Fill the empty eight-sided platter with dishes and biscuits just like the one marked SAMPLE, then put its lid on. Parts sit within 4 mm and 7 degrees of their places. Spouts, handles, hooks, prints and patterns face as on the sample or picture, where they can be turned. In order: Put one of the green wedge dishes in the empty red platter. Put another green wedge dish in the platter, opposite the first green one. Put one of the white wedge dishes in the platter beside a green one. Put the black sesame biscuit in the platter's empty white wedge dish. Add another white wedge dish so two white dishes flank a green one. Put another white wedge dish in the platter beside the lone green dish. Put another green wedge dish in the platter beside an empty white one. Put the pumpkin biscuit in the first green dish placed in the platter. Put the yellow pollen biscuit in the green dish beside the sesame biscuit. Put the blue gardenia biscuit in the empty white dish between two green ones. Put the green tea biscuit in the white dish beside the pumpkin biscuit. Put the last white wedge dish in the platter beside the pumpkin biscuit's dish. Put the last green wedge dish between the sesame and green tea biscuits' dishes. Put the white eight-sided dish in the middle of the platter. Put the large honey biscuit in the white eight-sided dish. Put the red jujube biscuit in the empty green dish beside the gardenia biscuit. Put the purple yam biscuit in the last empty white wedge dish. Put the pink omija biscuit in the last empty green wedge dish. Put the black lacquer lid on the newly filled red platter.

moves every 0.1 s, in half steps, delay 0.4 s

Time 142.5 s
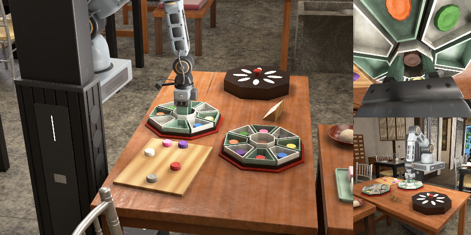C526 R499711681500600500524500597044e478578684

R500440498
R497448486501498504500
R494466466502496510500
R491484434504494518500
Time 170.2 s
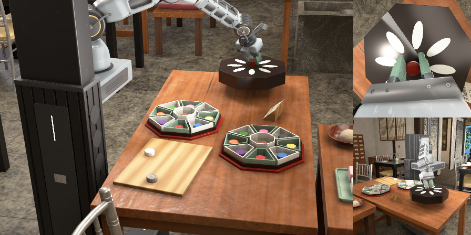C526 R570685759530586540580500440031e487601717

R431500431500482500500
R429500430500480500500
R429500430500480502500
R429502430500482502500
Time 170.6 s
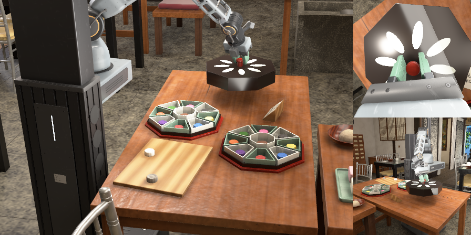C526 R556681744524587544587500451031e481584709

R431500431500482500500
R431500431500482500500
R431500429498482500500
R430500428498482502500
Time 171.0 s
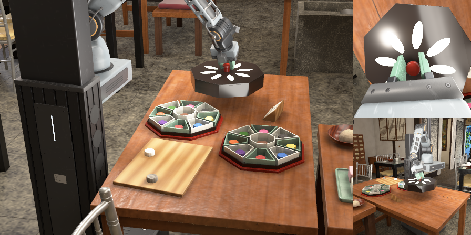C526 R540681729518586547593500464031e476575701

R431500429500482502500
R431500431500482500500
R431500431500482500500
R431502431500482502500
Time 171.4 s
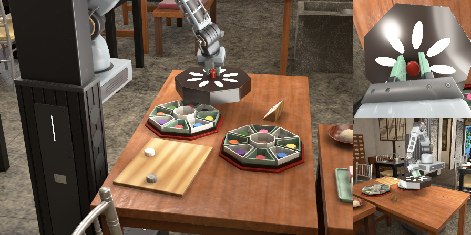C526 R526681714512586549597499477031e471569692

R433504431500482502500
R441512437498484500500
R452522451498486500500
R471524470
